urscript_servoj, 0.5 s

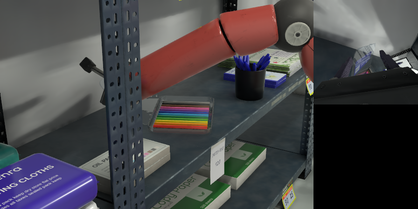R joints 49 37 -17 83 -79 61 50, 194 -660 136, -66 -72 -22, -43 12 90, 80. Torso joints 106. Camera 1027 53 469, -77 -54 -34, -56 83 -2
servoj([0.8595, 0.6545, -0.3037, 1.4521, -1.3818, 1.0639, 0.8646])
rq_move(69)
set_torso([0.106])

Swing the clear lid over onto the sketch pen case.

servoj([0.8014, 0.5579, -0.3488, 1.5850, -1.3790, 1.1117, 1.2648])
rq_move(120)
